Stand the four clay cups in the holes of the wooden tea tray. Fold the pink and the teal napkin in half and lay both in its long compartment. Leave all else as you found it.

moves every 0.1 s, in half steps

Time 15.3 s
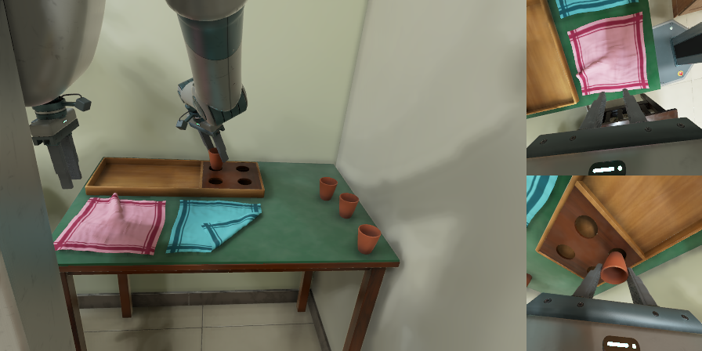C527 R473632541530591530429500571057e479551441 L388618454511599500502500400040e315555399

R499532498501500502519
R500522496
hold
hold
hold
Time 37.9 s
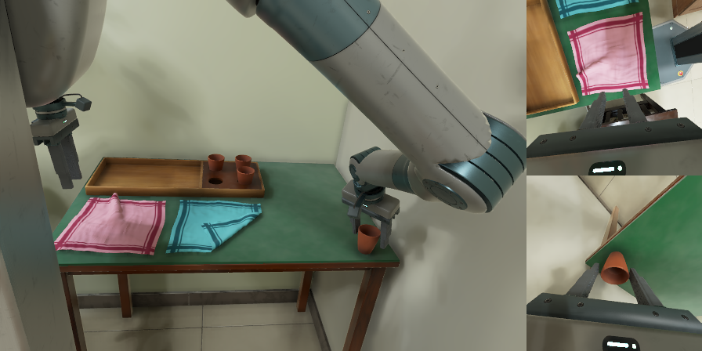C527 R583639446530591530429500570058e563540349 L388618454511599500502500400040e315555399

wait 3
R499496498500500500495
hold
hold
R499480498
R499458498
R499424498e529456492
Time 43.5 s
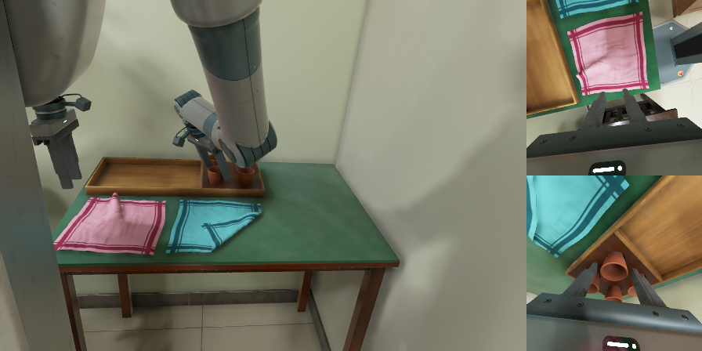C527 R475633517530591530429500571078e496565422 L388618454511599500502500400040e315555399

R488416475499508507493 L499500498
R470432448497516514500 L499512498
R453462418495526524494 L498528496500498500500
R438486396492532529500e485536448 L500542496
R432496387491536530493e478538440 L500552496500496500500
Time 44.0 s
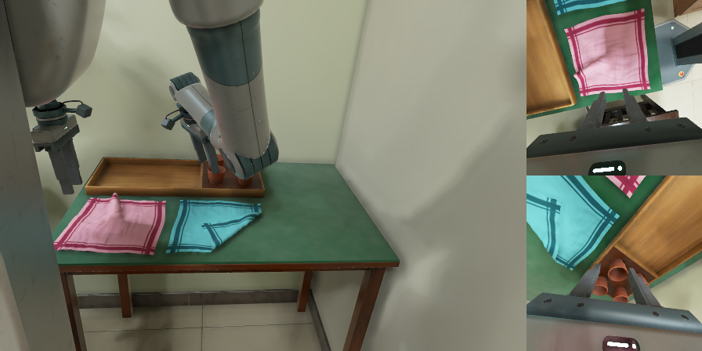C527 R467623504521595524441493580058e497569416 L388623454511599500503500400040e316556398

R431502385491536530500 L500556496
R431508384488538529494 L500558496501496502500
R431514385486538529500 L498552496501496502500
R431520385485538528493 L499542498e517516489
R431528385485538528500 L499526498
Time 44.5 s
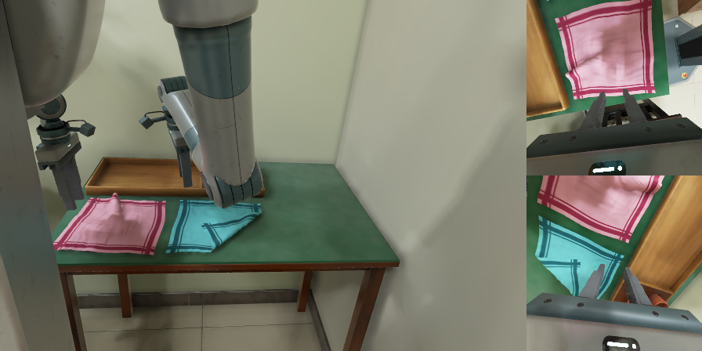C527 R452626480505599512466490594045e490577401 L387633454510599500505500400040e318559396

R431534385483538527495 L501514497
R435536388482538525500
R438536396483534522500e454522424
R451530417485528517500
R463522437489520511500
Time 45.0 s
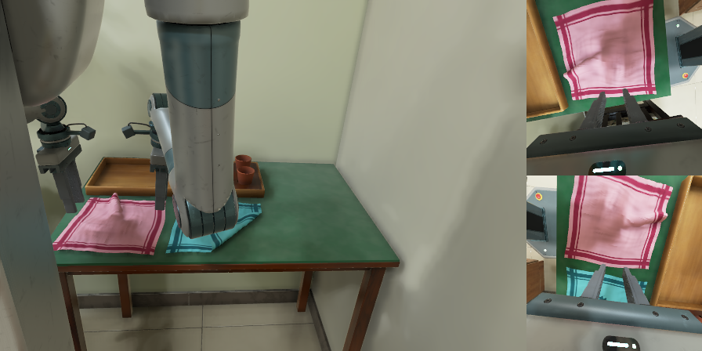C527 R440633460491600501491498600040e480583383 L388635453510599501505500400040e319560395

R479512463494512507500 L500498500
R490506480497506503497
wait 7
R502500499 L502498499
hold
hold
hold
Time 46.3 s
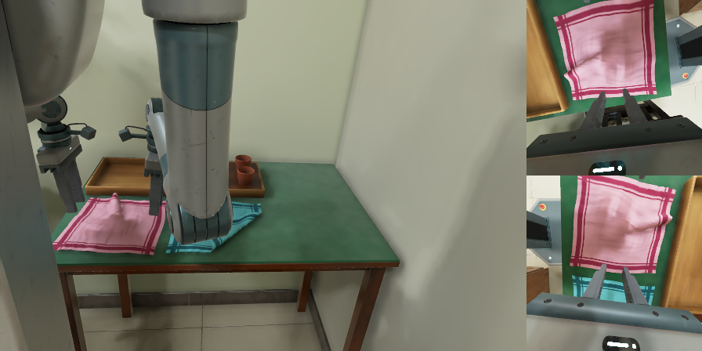C527 R438635457489599499495500600037e478584380 L388635454510599501505500400040e320560395

R500500500 L500500500
R499512498 L500514500
R499528498 L500530500499500498500
R498548496500502500500 L500550500499502498500
R498560496 L500560500
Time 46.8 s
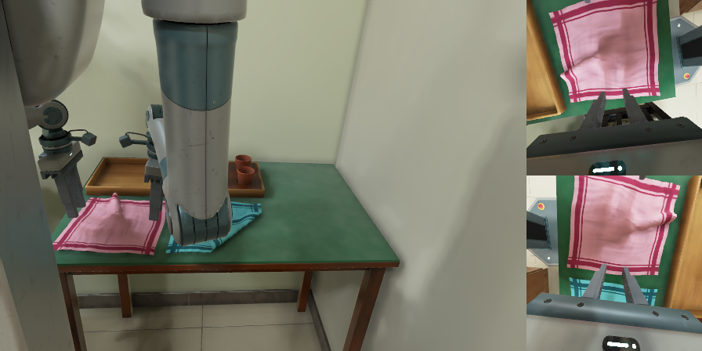C527 R438640457489599499495500600037e478584379 L388640454511599500505499400040e321561395

R498560496 L500560500
R498550496 L501550497
R499534498 L502534499
R499520498 L501522497
L501516497502500499497
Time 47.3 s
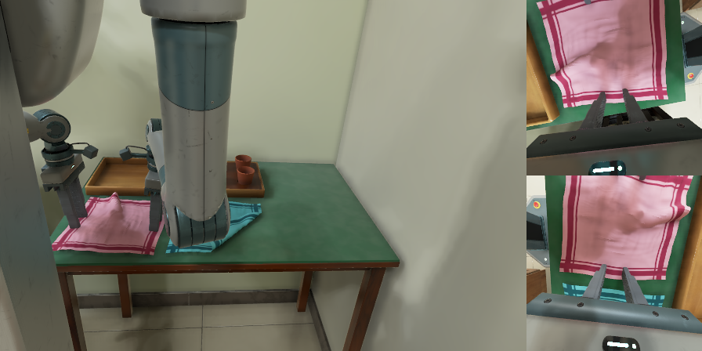C527 R438647456489599500496500600037e477584378 L388647454511599501505500400040e323562394

R499510498 L501512497
R499508498 L499510498
R499506498 L499508498
L499506498
hold
hold
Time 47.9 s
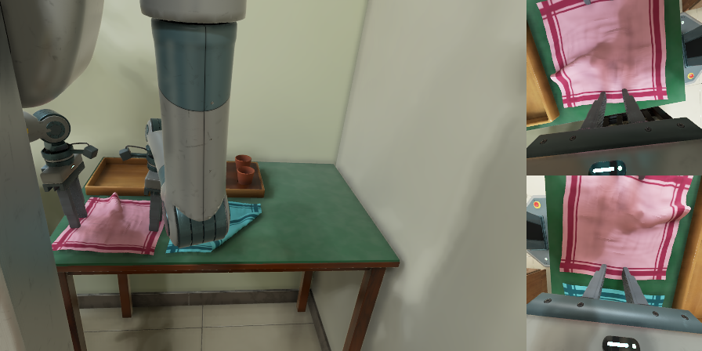C527 R438647456489599500496500600038e477584378 L388647454511599501505500400037e323562394

R501506497500500500493 L499506498500500500493
hold
R504504498500500500490 L497506499500500500494
R501504497
R501504497500500500491 L499504498500500500493
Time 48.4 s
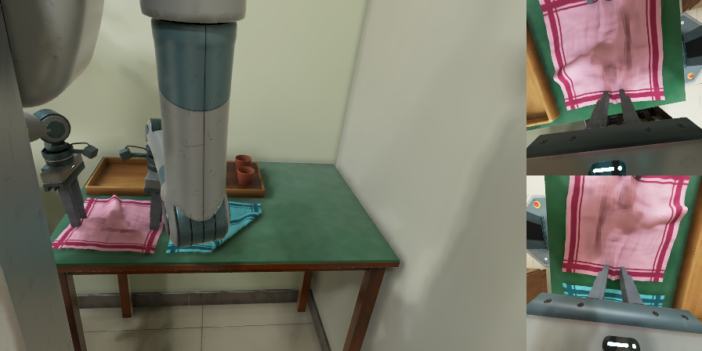C527 R438647456489599500496500600026e477584378 L388647454511599500504500400025e323562394

hold
R501504497500500500494 L498504496500500500493
hold
R501504497501500502496 L498506496500500500496
hold
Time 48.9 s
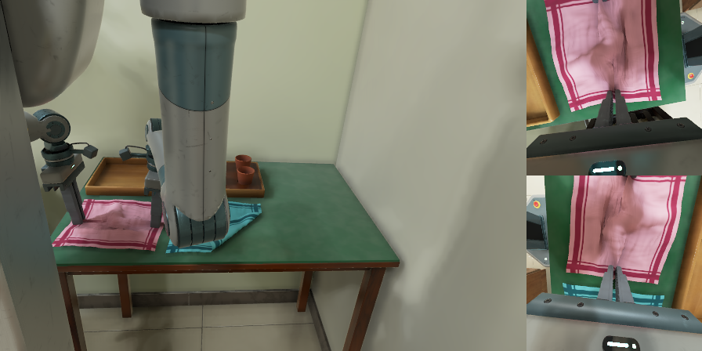C527 R438647457489599500496500600006e477584378 L388647454511599501504500400007e323562394

R501504497500500500495 L498504496500500500495
hold
L498506496
hold
hold
R501488497 L500488496
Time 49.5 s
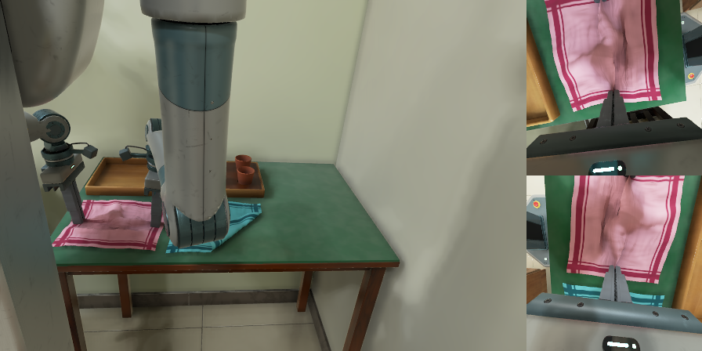C527 R438647456489599500496500600002e477584378 L388647455511599501504500400002e323562394

R501468497 L500468496
R499434498 L499434498
R499404498 L499404498
R500386496 L498386496
R501382497498500501500e493494531 L498382496
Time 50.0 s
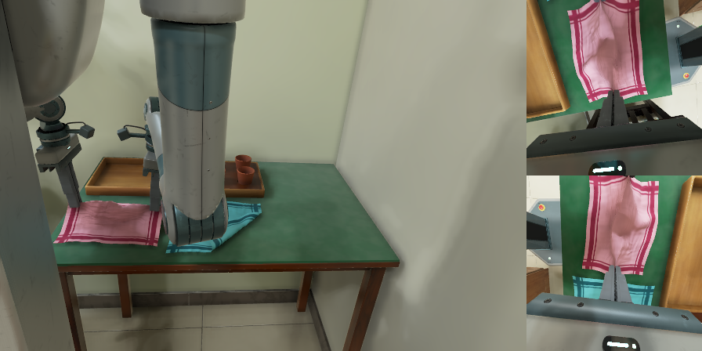C527 R438632456489599500496499600002e476584379 L387632454511599501505501400002e318559395

R501398497e495494535 L499398498
R500416500498500501500e507494538 L502416499
R499430503e561486559 L500432500
R501436502e602476579 L501436502
R505428517503500501500e621462606 L501428517503500501500
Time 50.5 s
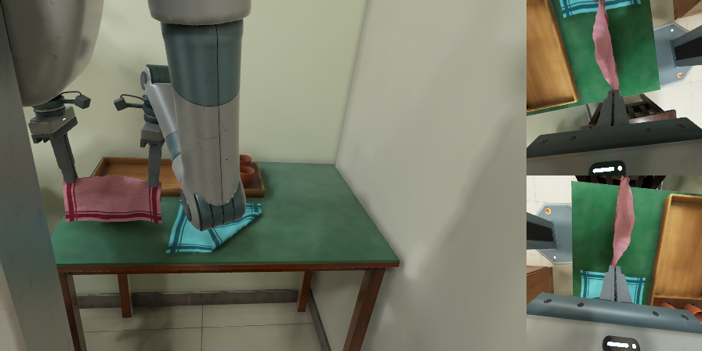C527 R437615457489599500496499600002e483582388 L387615455511599501504500400002e315554399

R504418537503500503500e610448621 L503416538505500502500
R504426572508498503500e596434629 L504424572509498501500
R503448602512498504500e583424628 L504446600513498501500
R506474625517498504500e557432608 L502474620518496501500
R506490636519498503500e530446585 L504490630520496502500
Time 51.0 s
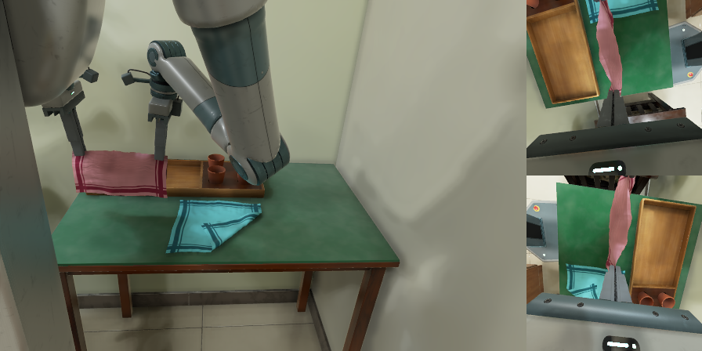C527 R438604475488599507495492600002e502570412 L388604472510599508506508400002e318547409

R506498640521498504500e504458568 L503498635522496502500
R504500641521498504500e490464560 L505500634522496502500
R504502641522498502500e484466556 L503504635522496502500
R503504644522498502500 L503504635522496502500
R503504644522498502500 L502504637522496502500
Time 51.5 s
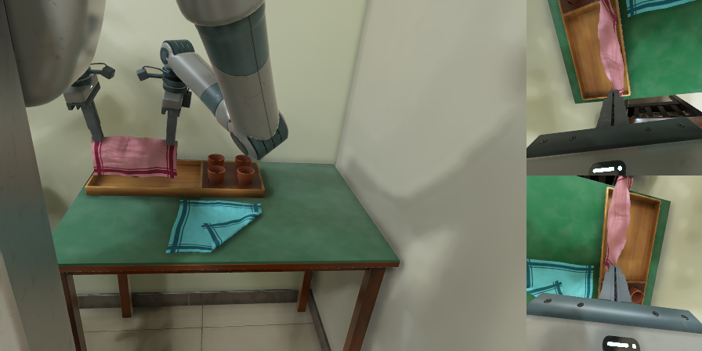C527 R439605504486597520494479598002e501562425 L389605500509597522509521403002e328542419

R503504644522500502500 L504502637522496502500
R505502643522500502500 L502502637524496501500
R504502641524498501500 L503502635524496501500
R504500637522498502500 L501502629522496502500
R503500628522498502500 L503502622522496502500
